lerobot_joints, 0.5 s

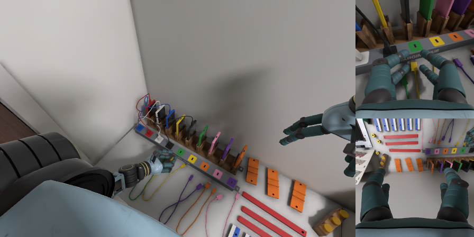R joints 94 36 -80 102 -84 101 157, 453 -110 427, 0 0 -100, 0 100 0, 112, tips 19 -66 131, 19 66 131, -19 66 131, -19 -66 131. L joints -31 21 -3 87 138 -16 -36, 389 274 41, 86 -27 -44, -30 -96 1, 20, tips 19 18 131, 19 -18 131, -19 -18 131, -19 18 131. Torso joints 878. Base. Camera 115 44 772, 52 36 -78, 57 -82 0
{"right_j1.pos": 94.0, "right_j2.pos": 35.6, "right_j3.pos": -80.4, "right_j4.pos": 101.7, "right_j5.pos": -84.4, "right_j6.pos": 101.0, "right_j7.pos": 156.9, "right_grip.pos": 100, "right_thumb_x.pos": 18.6, "right_thumb_y.pos": -65.9, "right_thumb_z.pos": 131.2, "right_index_x.pos": 18.6, "right_index_y.pos": 65.7, "right_index_z.pos": 131.2, "right_middle_x.pos": -18.6, "right_middle_y.pos": 65.7, "right_middle_z.pos": 131.2, "right_ring_x.pos": -18.6, "right_ring_y.pos": -65.7, "right_ring_z.pos": 131.2, "left_j1.pos": -30.9, "left_j2.pos": 20.5, "left_j3.pos": -2.6, "left_j4.pos": 87.3, "left_j5.pos": 137.7, "left_j6.pos": -15.9, "left_j7.pos": -35.6, "left_grip.pos": 18, "left_thumb_x.pos": 18.6, "left_thumb_y.pos": 18.1, "left_thumb_z.pos": 131.2, "left_index_x.pos": 18.6, "left_index_y.pos": -18.3, "left_index_z.pos": 131.1, "left_middle_x.pos": -18.6, "left_middle_y.pos": -18.2, "left_middle_z.pos": 131.2, "left_ring_x.pos": -18.6, "left_ring_y.pos": 17.9, "left_ring_z.pos": 131.3, "t1.pos": 877.6, "forward.pos": 0.0, "left.pos": 0.0, "turn_left.pos": 0.0}

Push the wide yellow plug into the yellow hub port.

{"right_j1.pos": 94.0, "right_j2.pos": 35.6, "right_j3.pos": -80.4, "right_j4.pos": 101.7, "right_j5.pos": -84.3, "right_j6.pos": 101.0, "right_j7.pos": 156.9, "right_grip.pos": 100, "right_thumb_x.pos": 18.6, "right_thumb_y.pos": -65.8, "right_thumb_z.pos": 131.2, "right_index_x.pos": 18.6, "right_index_y.pos": 65.7, "right_index_z.pos": 131.2, "right_middle_x.pos": -18.6, "right_middle_y.pos": 65.7, "right_middle_z.pos": 131.2, "right_ring_x.pos": -18.6, "right_ring_y.pos": -65.7, "right_ring_z.pos": 131.2, "left_j1.pos": -28.6, "left_j2.pos": 18.4, "left_j3.pos": -2.9, "left_j4.pos": 84.2, "left_j5.pos": 136.8, "left_j6.pos": -14.8, "left_j7.pos": -36.3, "left_grip.pos": 18, "left_thumb_x.pos": 18.6, "left_thumb_y.pos": 18.0, "left_thumb_z.pos": 131.2, "left_index_x.pos": 18.6, "left_index_y.pos": -18.1, "left_index_z.pos": 131.2, "left_middle_x.pos": -18.6, "left_middle_y.pos": -18.8, "left_middle_z.pos": 131.4, "left_ring_x.pos": -18.6, "left_ring_y.pos": 17.8, "left_ring_z.pos": 131.3, "t1.pos": 877.6, "forward.pos": 0.0, "left.pos": 0.0, "turn_left.pos": 0.0}
